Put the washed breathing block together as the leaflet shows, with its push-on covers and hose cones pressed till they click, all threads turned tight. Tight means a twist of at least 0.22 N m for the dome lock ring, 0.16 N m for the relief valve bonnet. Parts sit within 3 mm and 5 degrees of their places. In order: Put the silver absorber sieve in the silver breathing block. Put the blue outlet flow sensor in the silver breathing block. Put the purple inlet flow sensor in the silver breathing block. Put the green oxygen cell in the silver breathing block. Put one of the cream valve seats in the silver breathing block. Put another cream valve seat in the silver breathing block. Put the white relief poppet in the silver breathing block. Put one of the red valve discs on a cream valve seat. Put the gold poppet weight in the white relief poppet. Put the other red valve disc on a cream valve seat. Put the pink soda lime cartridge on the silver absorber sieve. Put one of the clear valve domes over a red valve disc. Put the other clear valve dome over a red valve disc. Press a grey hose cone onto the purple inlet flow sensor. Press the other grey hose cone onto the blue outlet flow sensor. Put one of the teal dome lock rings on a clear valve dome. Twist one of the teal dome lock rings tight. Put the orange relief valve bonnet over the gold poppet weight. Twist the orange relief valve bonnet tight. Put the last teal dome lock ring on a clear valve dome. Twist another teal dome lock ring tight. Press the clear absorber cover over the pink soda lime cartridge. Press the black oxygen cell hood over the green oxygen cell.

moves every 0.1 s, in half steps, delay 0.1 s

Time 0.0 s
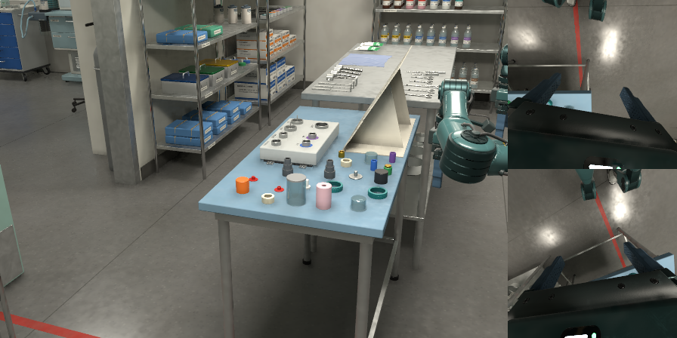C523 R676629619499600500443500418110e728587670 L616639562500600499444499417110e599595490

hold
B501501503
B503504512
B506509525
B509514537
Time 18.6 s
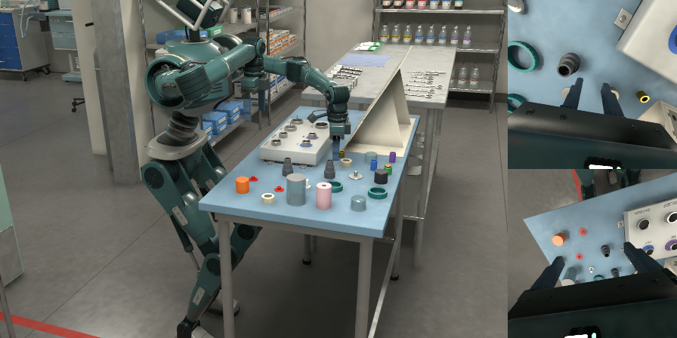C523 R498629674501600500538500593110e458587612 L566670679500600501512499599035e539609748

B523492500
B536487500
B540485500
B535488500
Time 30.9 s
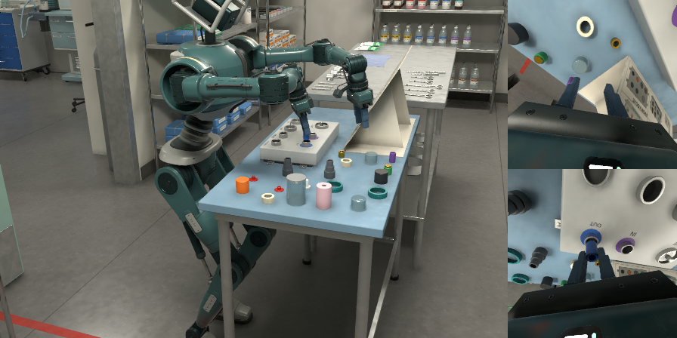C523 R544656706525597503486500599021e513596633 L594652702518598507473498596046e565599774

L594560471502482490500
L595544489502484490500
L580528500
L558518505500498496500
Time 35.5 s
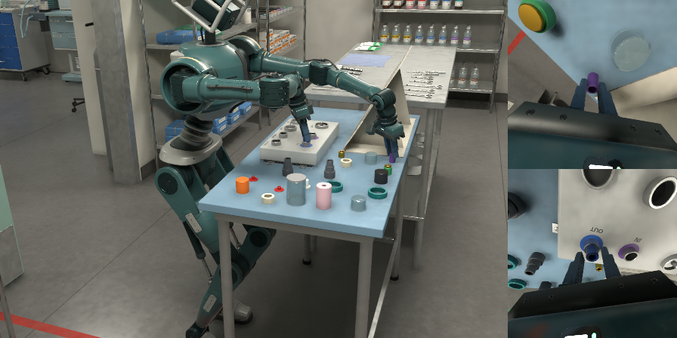C523 R544661706525597503486500599032e513599633 L619676697524597511460499592021e560612749

R498462490500506500500
R499460480500536500500
R497460472500568500520
R500460466498584498500
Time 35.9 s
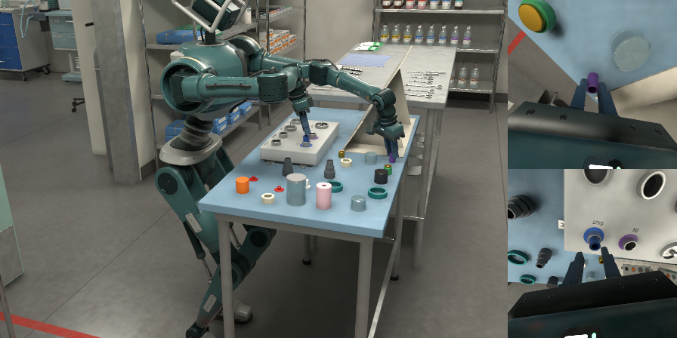C523 R544654703526597501498500600032e512595632 L619676697524597511460499592021e560612749

R504462464498588498500
R510468460498590498500
R514472457498592500500
R518478457498590500500
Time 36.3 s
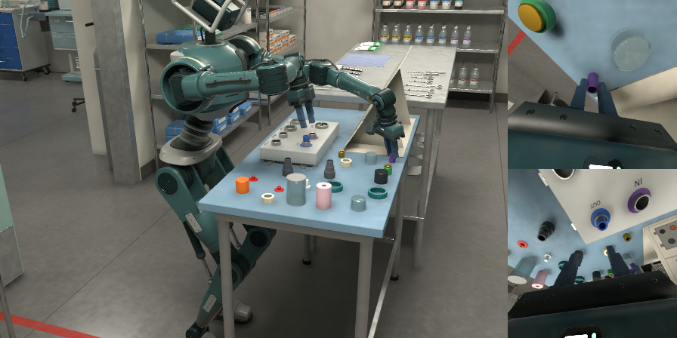C523 R544646695522596484560500580052e512589634 L619676697524597511460499592021e560612749

R520484459496590498500
R524490459496590498500e501468518
R528494461496590500500e499466516
R530498463498590500500e503488514
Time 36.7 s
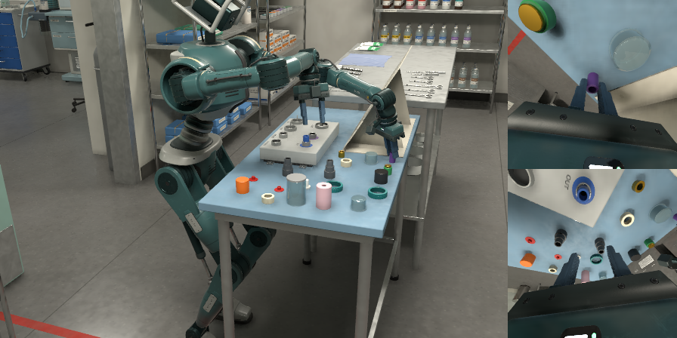C523 R549642686506596472597501523052e512585636 L619676697524597511460499592021e560612749

R530502467498590500500e505492516
R532504470496590500500e505488520
R531506474496590500500e509502518
R533512476498590502500e511518515
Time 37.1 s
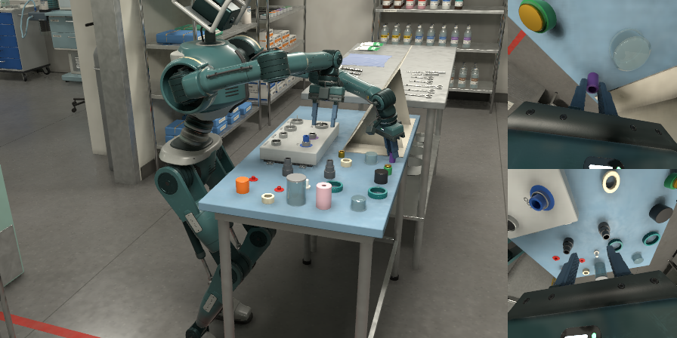C523 R555642679486595473589501455052e513582640 L619676697524597511460499592021e560612749

R535514476498588502500
R535514480498588502500
R535514484498590502500
R539516484498590502500
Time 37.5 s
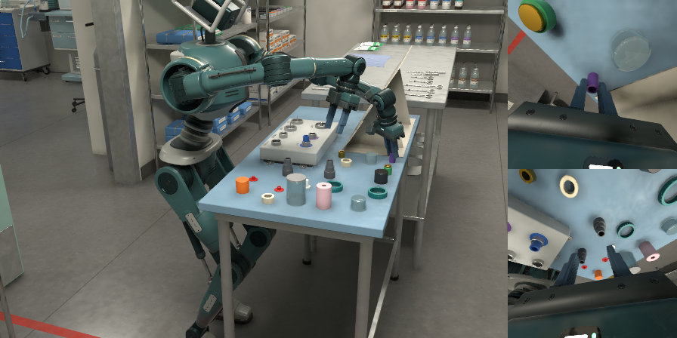C523 R563644673469594488540501408052e516587643 L619676697524597511460499592021e560612749

R541518486498588502500
R543520488498588500500
R545520488500590500500
R545520488500590502500
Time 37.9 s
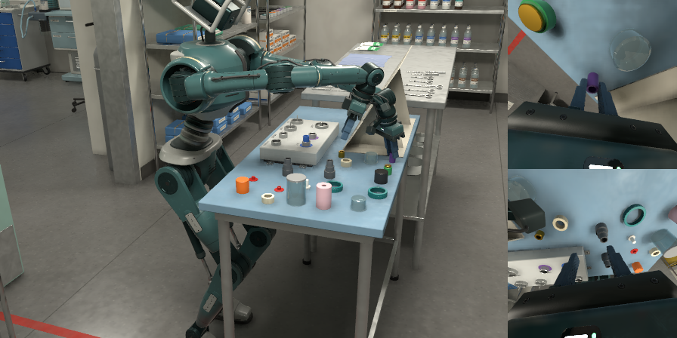C523 R572648670467594510472500404052e518593646 L619676697524597511460499592021e560612749

R547520490500590502500
R548520492500590500500
R550522492502590500500
R551522490502590500500
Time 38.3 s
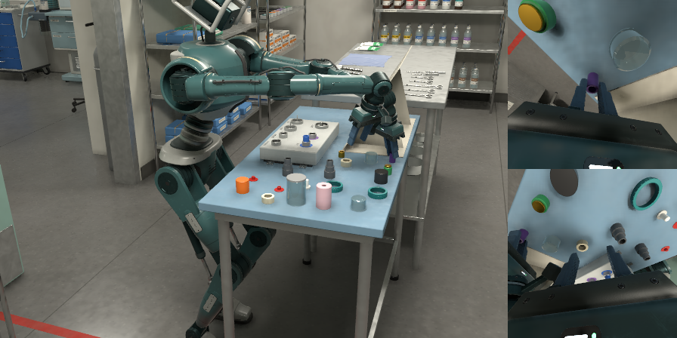C523 R582652668480593530417500444052e519598646 L619676697524597511460499592021e560612749

R552524493502590500500
R554522495502590500500
R554522495502590500500
R552522499500590498500
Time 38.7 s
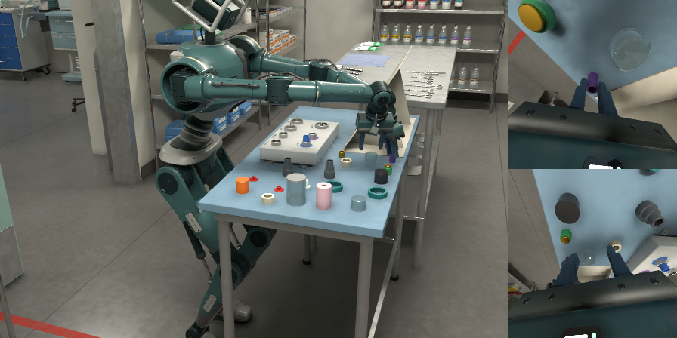C523 R594657666504593538400500509052e517601642 L619676697524597511460499592021e560612749

R550522500500588498500e498490494
R546518506502578498500e504488510
R540516510502564498500
R529512511500538500500
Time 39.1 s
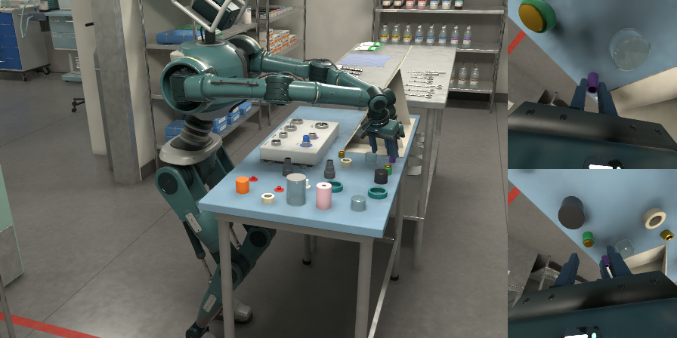C523 R605662666527592528426501568052e517600641 L619676697524597511460499592021e560612749

R517508511
R508512508
R502516502
R500514500
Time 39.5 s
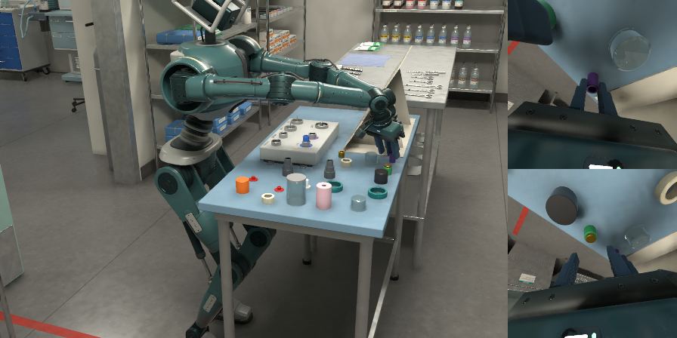C523 R609665668531592524439500579052e519602647 L619676697524596511460499592021e560612749

hold
R500504502
hold
hold
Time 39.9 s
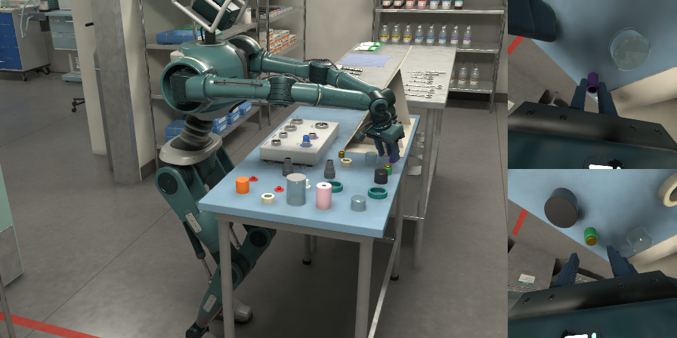C523 R609667668531592524438500579052e519603647 L619676697524596511461499592021e560612750

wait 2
L500498500
L492484494
L481466487500502502500
L461448474500512502500
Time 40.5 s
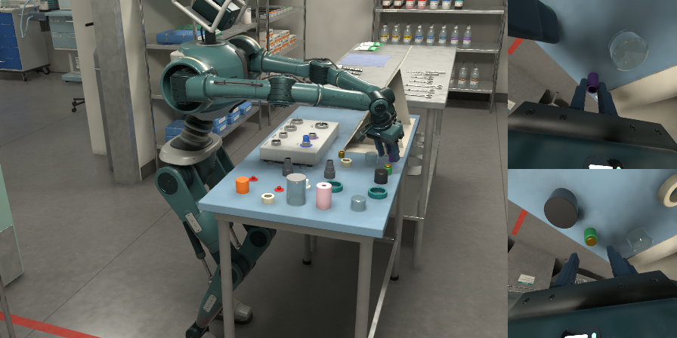C523 R609667668531592524438500579052e519603647 L618674696524596511461499592021e561612750

L444438465500522500500
L428432464500528500500
L417430474500532502500
L397436485500538502500
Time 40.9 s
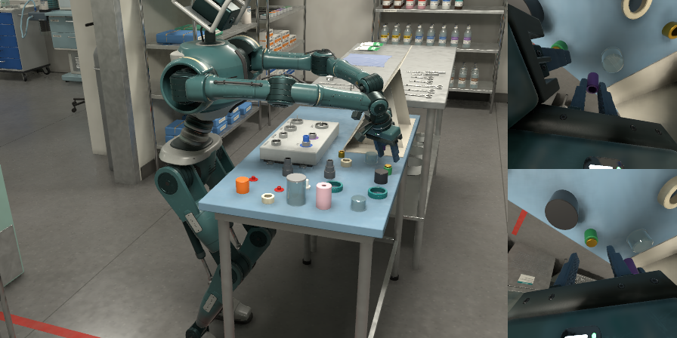C523 R608667668531592524438501578052e519603646 L607660691525597507474499597021e563605755

R506498506 L380446498502546498500
L373464518502550494500
L403478559502534498500
L410492574502534502500
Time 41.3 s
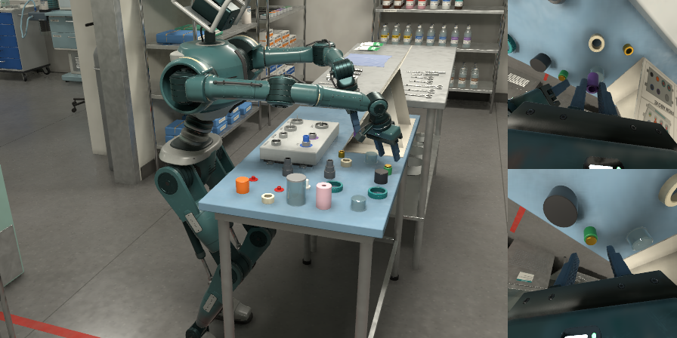C523 R609667669532591525438501578052e519603646 L584650694527596500503500600021e565598767

L414502578502534502500
L418508582500532502500
L422514584500530502500e485500591
L428518581502524502500
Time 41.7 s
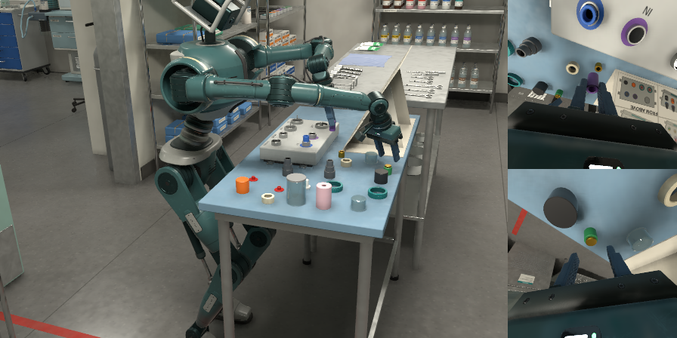C523 R609667668531592524438500579052e519603647 L565650712526596493527500596021e564598787

L438516571502514502500
L453514556502506500500
L468514540
L483516523
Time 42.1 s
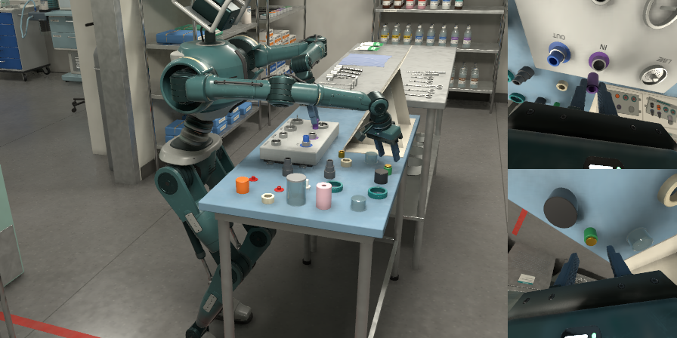C523 R609667668531592524438500579052e519603647 L553653726525596491536499593021e561599802

L494518508500500502500
L500514500
L502508500
hold
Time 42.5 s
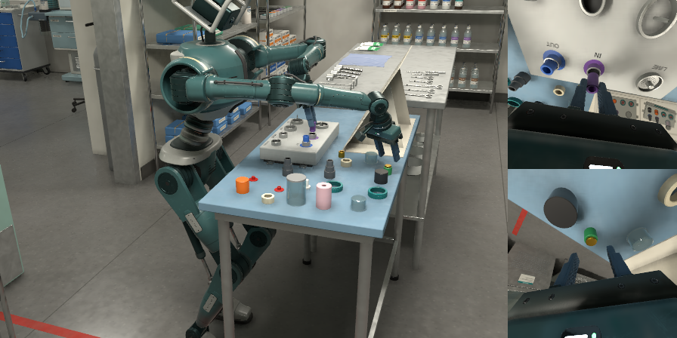C523 R609667668531592524438500579052e519603647 L552657727524597491537499593021e560601804

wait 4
L498502500
L498506500
L498510500
L498512500
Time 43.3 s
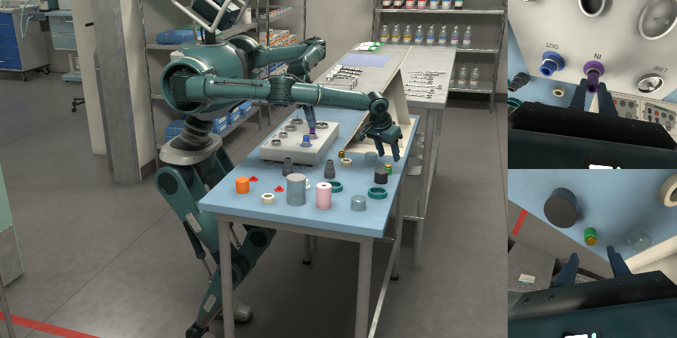C523 R609667668531592524438500579052e519603647 L552657728524597491536499593021e560601804

L500512500
L500510500
L500510500
L500510500
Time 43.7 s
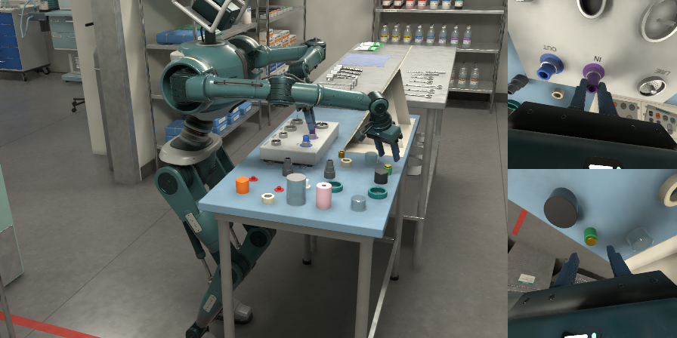C523 R609667668531592524438500579052e519603647 L552660728524597491536499593021e560603804

L500510500
L500510500
L500508500
L500504500
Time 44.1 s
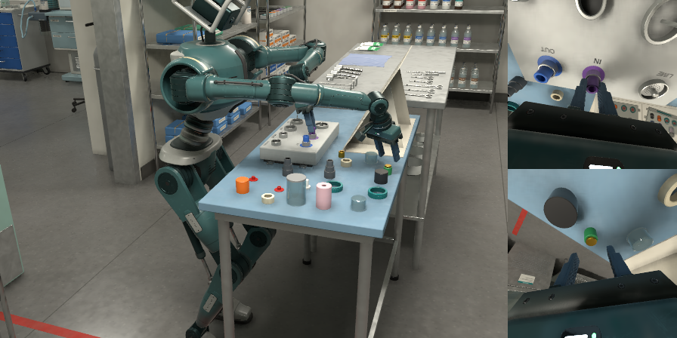C523 R609667668531592524438500579052e519603647 L552662728524597491536499593021e560604804

hold
hold
R500512500
R498524500 L500500500500500500511
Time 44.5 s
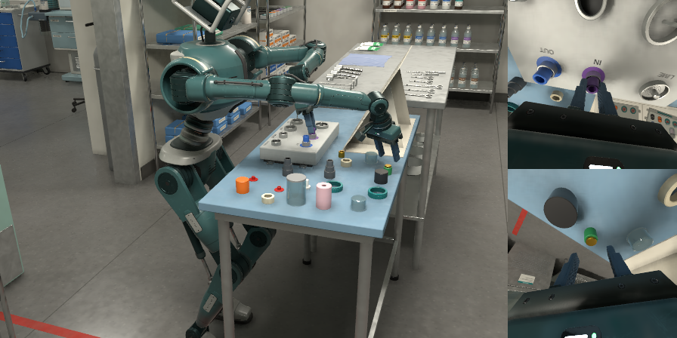C523 R609667668531592524438501579052e519603647 L552663727524597491537499593021e560604804

R498532500
R500532500500500500488
R500530500
R500522500
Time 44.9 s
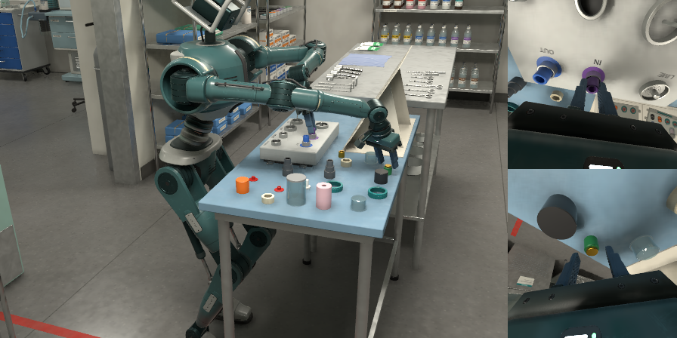C523 R609674668531592524438500579043e519607648 L552663727524597491536499593021e560604804

R500514500
R500506500
hold
R500500500500500500483
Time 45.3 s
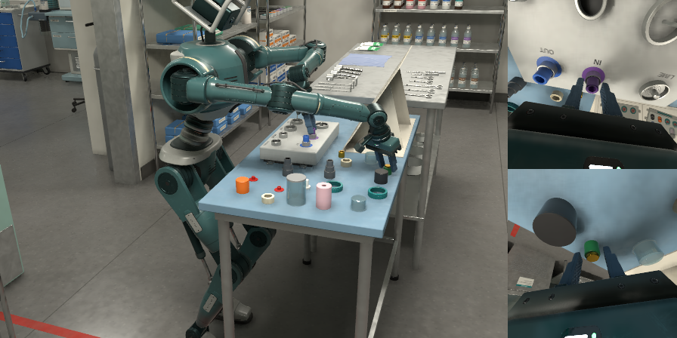C523 R609676668531592524438500579040e520609649 L552663727524597491537499593032e560604804

hold
hold
hold
hold
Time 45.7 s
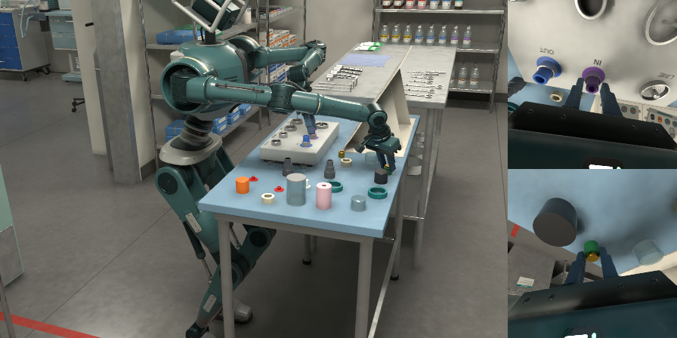C523 R609676668531592524438500579027e520609649 L552663727524597491537499593032e560604804

hold
R492482504500498500495 L500482500
R480464509500494500500 L504462500502500502500
R455452516500476500500 L522446499504500508500
R431448529500456500500 L544442498507502518500
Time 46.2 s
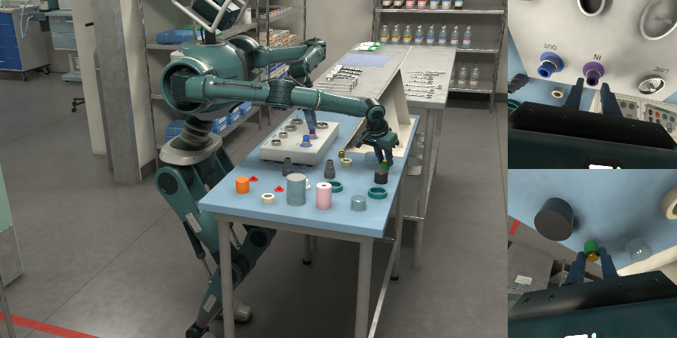C523 R605671670530592525435501576027e518605645 L552657728523597492537499593032e560602804

R414448538500446500500 L558446499509502524500
R404452543502442502500 L560456499509500526531
R398456547502438502500 L550476500507500522500
R394460547500438502500 L536496500505502514500
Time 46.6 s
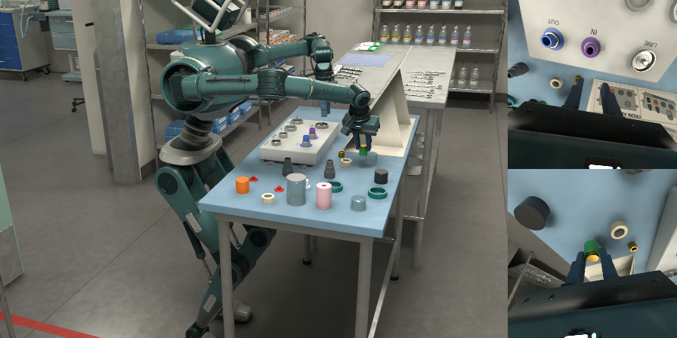C523 R586660679518592535410501544026e512594631 L565646727505600498537500593037e560597804

R392466547500438502500 L518502499504500506500
R391470549502438502500
R391474549502438502500
R389476549500438500500
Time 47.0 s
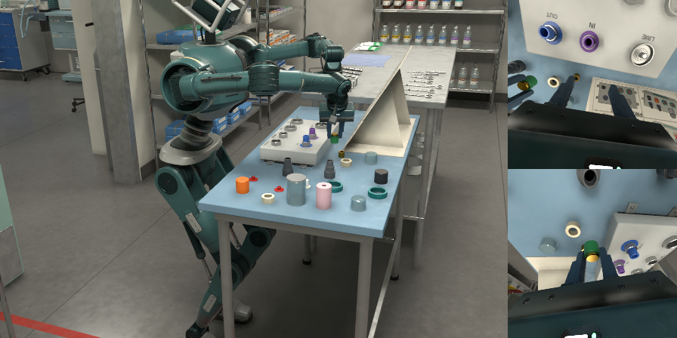C523 R563653690500592539400501499026e506589624 L568646727500600500537500593063e561597802

R389478549500438500500
R390482547500438502500
R390488547500438502500
R392496547500438502500e513492521
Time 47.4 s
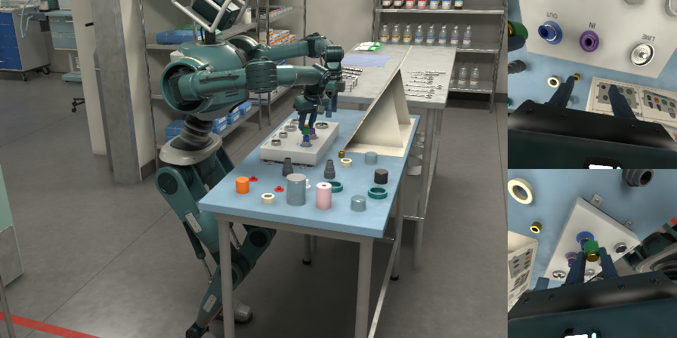C523 R538649700483592535411501454026e504586623 L568646727500600500537500593063e561597802

R402504543502444502500e517496525
R414514538502452502500
R443526525500468500500
R473532515500482500500
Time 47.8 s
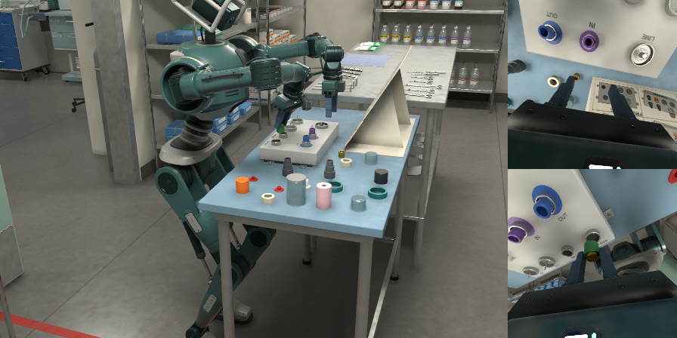C523 R518651709471592525436501423026e508585628 L568646727500600500537500593063e561597802

R492530508
R498524502
R500514500
R500506500
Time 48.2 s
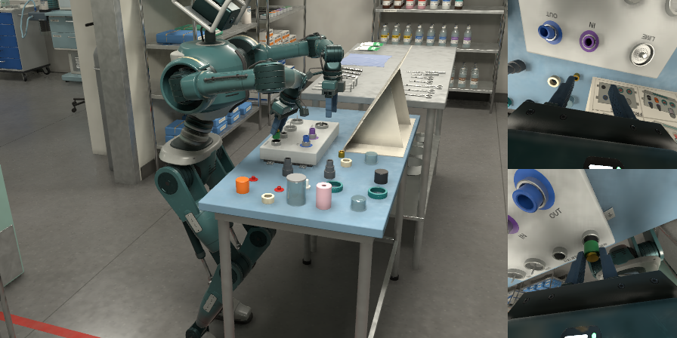C523 R516657710469592524440500420026e510588630 L568646727500600500537500593063e561597802

hold
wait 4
R502502498
R502506498
R500510500
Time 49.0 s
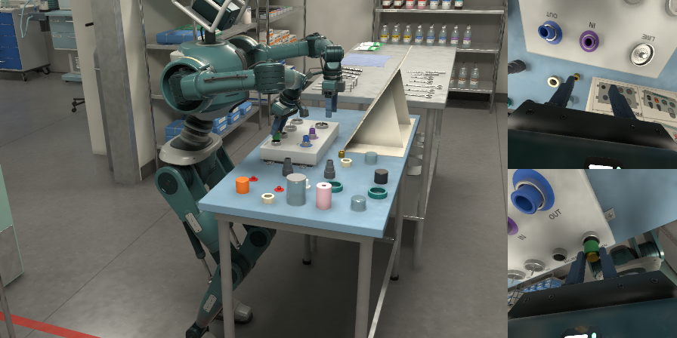C523 R516658710469592524439501420026e510589630 L568646727500600500537500593063e561597802

R498510500
R500510500
R500510500
R500510500
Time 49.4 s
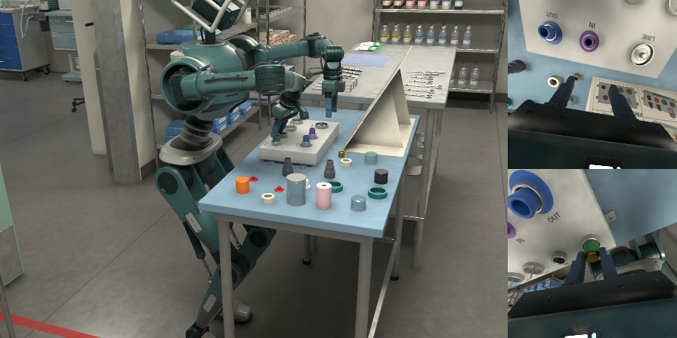C523 R516660710469592524439501420026e510590630 L568646727500600500537500593063e561597802

R500510500
R500508500
R500510500
R500508500
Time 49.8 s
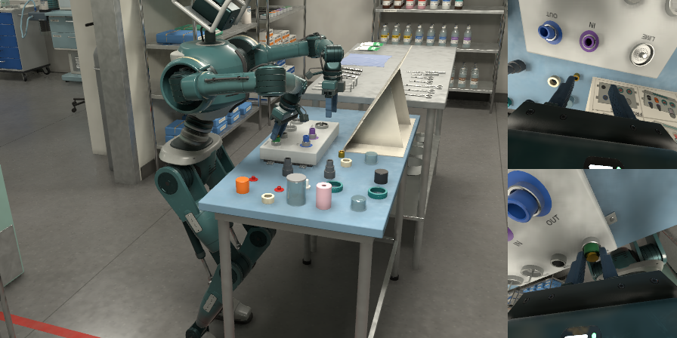C523 R516662710469592524439501420026e511591630 L568646727500600500537500593063e561597802

hold
hold
R500500500500500500511
hold
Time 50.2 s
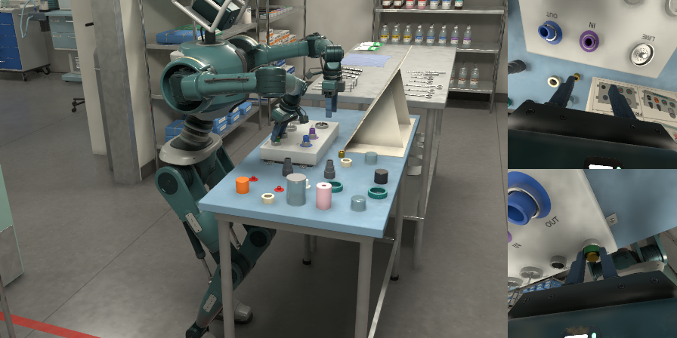C523 R516663710469592524439501420026e511591630 L568646727500600500537500593063e561597802

hold
hold
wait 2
R500496500 L502502498
R500478500 L505508482500498500500
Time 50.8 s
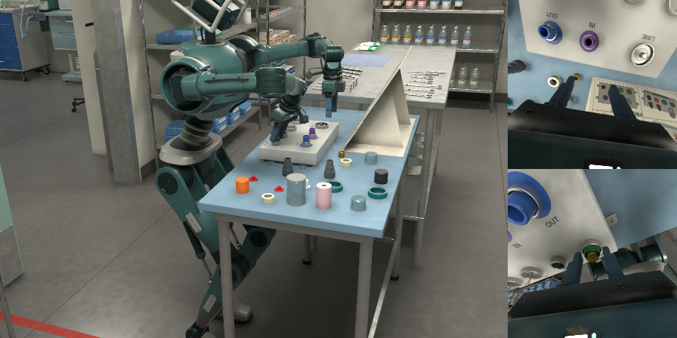C523 R516663710469592524439501420037e511591630 L568646727500600500537500593063e561597802

R500458494500502500500 L510514462500492500500
R502446466498516498500 L515524441500488500500e517502439
R501442436494534496525 L520536423500484500500e518504425
R501454408492546494500 L522546411500480500500e516516411
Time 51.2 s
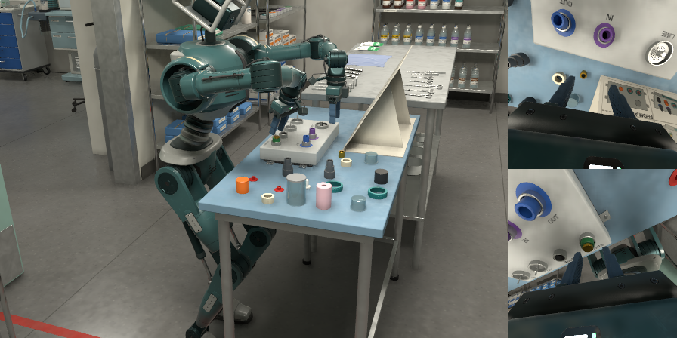C523 R516653706473593525433500426039e507587627 L571651717500600500531500595063e563598794

R500472388490552494500 L523552409500480500500
R500484380490554494500 L522552415500482500500
R498492378488554495500 L520548425500484500500
R498496376486554497500 L515538445500488498500
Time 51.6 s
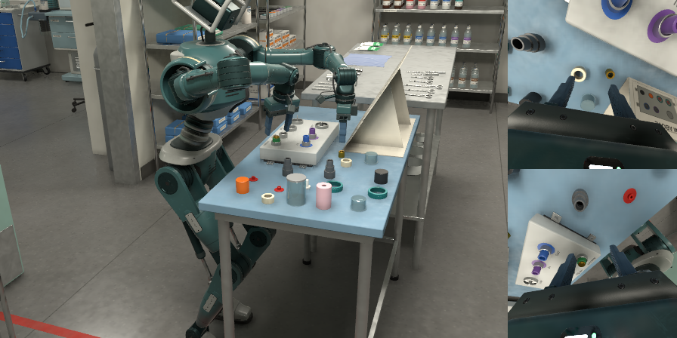C523 R516647682488595527409501458062e486580608 L575662698499600501517499599063e565602774

R498500374486556497500 L510532462500492498500
R496504374486556499500 L505526482
R494506374486554501500 L502522494
R496508372486554501500e411524480 L502514500
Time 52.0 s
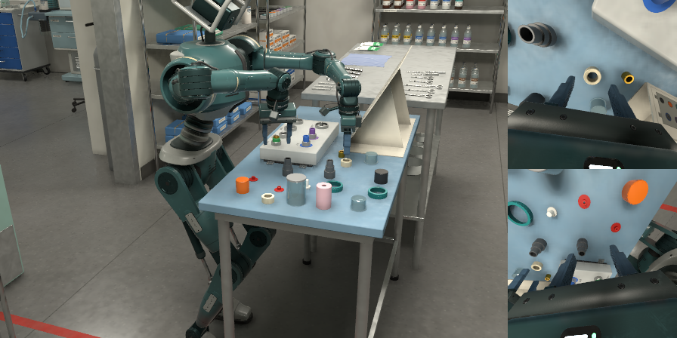C523 R514647655500598521400500499062e462583596 L577668691500600502512498599063e565606764

R496510372486556501500e422522488
R494512372486556503500 L500502500
R492514371486556505500
R492516371488556507500
